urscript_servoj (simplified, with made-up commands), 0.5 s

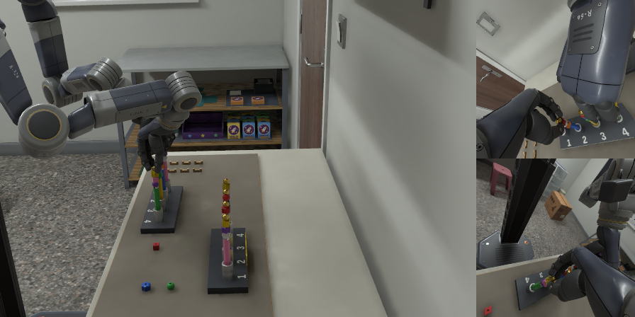R joints 25 41 -60 69 71 -101 -100, 413 -81 939, -1 0 -100, -69 72 0, 10, tips 15 34 125, 24 59 125, 7 59 126, -10 41 66, -21 39 60. L joints 12 8 -60 101 -26 -87 60, 409 30 938, 0 0 -100, -97 -25 0, 10, tips 15 -34 124, 24 -59 126, 6 -59 125, -10 -40 66, -21 -39 59. Torso joints 729. Base. Camera 631 -1271 1462, -1 92 -39, 100 0 -3
right: servoj([0.4395, 0.7229, -1.0464, 1.2083, 1.2446, -1.7641, -1.7497])
right: rq_move(229)
right: set_thumb([0.015, 0.034, 0.125])
right: set_index([0.024, 0.059, 0.125])
right: set_middle([0.007, 0.059, 0.126])
right: set_ring([-0.010, 0.041, 0.066])
right: set_little([-0.021, 0.039, 0.060])
left: servoj([0.2141, 0.1416, -1.0439, 1.7578, -0.4474, -1.5144, 1.0510])
left: rq_move(228)
left: set_thumb([0.015, -0.034, 0.124])
left: set_index([0.024, -0.059, 0.126])
left: set_middle([0.006, -0.059, 0.125])
left: set_ring([-0.010, -0.040, 0.066])
left: set_little([-0.021, -0.039, 0.059])
set_torso([0.729])
set_base([0.000, 0.000, 0.0000])

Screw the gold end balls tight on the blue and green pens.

right: servoj([0.6161, 0.5597, -1.0311, 1.4103, 1.1205, -1.6280, -1.4235])
right: rq_move(255)
right: set_thumb([0.016, 0.045, 0.122])
right: set_index([0.023, 0.055, 0.125])
right: set_middle([0.006, 0.053, 0.124])
right: set_ring([-0.010, 0.041, 0.064])
right: set_little([-0.021, 0.039, 0.058])
left: servoj([0.3953, -0.0017, -0.9731, 1.8347, -0.2427, -1.2337, 0.3977])
left: rq_move(255)
left: set_thumb([0.016, -0.045, 0.121])
left: set_index([0.023, -0.052, 0.124])
left: set_middle([0.006, -0.053, 0.123])
left: set_ring([-0.010, -0.040, 0.063])
left: set_little([-0.021, -0.039, 0.057])
set_base([0.000, 0.000, -0.0002])
